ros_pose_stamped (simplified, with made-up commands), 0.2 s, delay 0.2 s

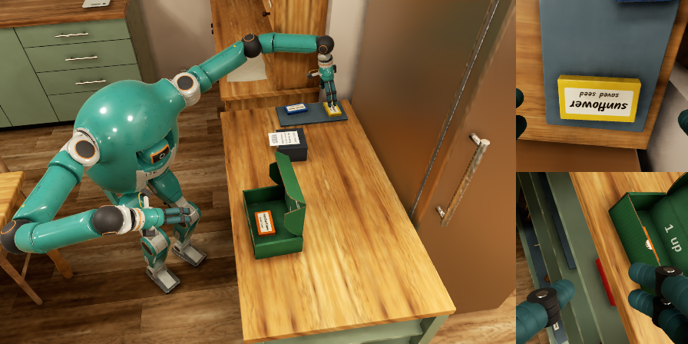R 503 -190 1013, 10 75 -65, 75 37 55, 40, tips 0 -30 145, 12 28 147, -12 28 147. L 454 697 948, 9 11 -99, -77 64 0, 118, tips 0 68 145, 12 -67 147, -12 -67 147. Base. Camera 1144 -567 1898, -47 53 -71, 77 64 -3
right_pose: {position: {x: 0.5033, y: -0.1899, z: 1.0132}, orientation: {x: -0.393, y: -0.818, z: -0.399, w: 0.129}}
right_gripper: {position: 0.0404}
right_thumb: {thumb_x: 0.0000, thumb_y: -0.0295, thumb_z: 0.1451}
right_index: {index_x: 0.0115, index_y: 0.0281, index_z: 0.1465}
right_middle: {middle_x: -0.0115, middle_y: 0.0279, middle_z: 0.1469}
left_pose: {position: {x: 0.4543, y: 0.6968, z: 0.9482}, orientation: {x: -0.422, y: 0.904, z: 0.029, w: 0.063}}
left_gripper: {position: 0.1179}
left_thumb: {thumb_x: 0.0000, thumb_y: 0.0681, thumb_z: 0.1455}
left_index: {index_x: 0.0115, index_y: -0.0669, index_z: 0.1466}
left_middle: {middle_x: -0.0115, middle_y: -0.0669, middle_z: 0.1468}
base: {forward: 0.0000, left: 0.0000, turn_left: 0.000}

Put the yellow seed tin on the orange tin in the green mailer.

right_pose: {position: {x: 0.5034, y: -0.1897, z: 1.0130}, orientation: {x: -0.393, y: -0.818, z: -0.399, w: 0.129}}
right_gripper: {position: 0.0400}
right_thumb: {thumb_x: 0.0000, thumb_y: -0.0292, thumb_z: 0.1451}
right_index: {index_x: 0.0115, index_y: 0.0285, index_z: 0.1467}
right_middle: {middle_x: -0.0115, middle_y: 0.0286, middle_z: 0.1466}
left_pose: {position: {x: 0.4678, y: 0.7099, z: 0.9241}, orientation: {x: -0.422, y: 0.904, z: 0.030, w: 0.064}}
left_gripper: {position: 0.1183}
left_thumb: {thumb_x: 0.0000, thumb_y: 0.0682, thumb_z: 0.1454}
left_index: {index_x: 0.0115, index_y: -0.0670, index_z: 0.1465}
left_middle: {middle_x: -0.0115, middle_y: -0.0673, middle_z: 0.1467}
base: {forward: 0.0000, left: 0.0002, turn_left: -0.001}
